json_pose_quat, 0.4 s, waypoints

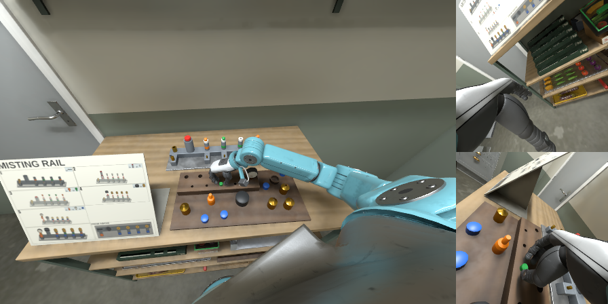R 432 -188 915, 0 0 -100, 77 64 0, 21, tips 15 29 124, 24 65 126, 6 65 125. L 150 400 754, 0 0 -100, -100 0 0, 96, tips 15 12 123, 21 -106 124, 4 -106 125. Base. Head -30 46. Camera 115 -40 1439, 61 -35 -71, -50 -87 0
{"right": {"position": [0.432, -0.188, 0.915], "rotation": [0.000, 0.423, 0.906, 0.000], "gripper": 0.021, "thumb": [0.015, 0.029, 0.124], "index": [0.024, 0.065, 0.126], "middle": [0.006, 0.065, 0.125]}, "left": {"position": [0.150, 0.400, 0.754], "rotation": [0.000, 0.707, -0.707, 0.000], "gripper": 0.096, "thumb": [0.015, 0.012, 0.123], "index": [0.021, -0.106, 0.124], "middle": [0.004, -0.106, 0.125]}, "base": [0.000, 0.000, 0.000], "head": [-0.520, 0.794]}

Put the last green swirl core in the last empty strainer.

{"right": {"position": [0.431, -0.188, 0.901], "rotation": [0.000, 0.424, 0.906, 0.000]}}
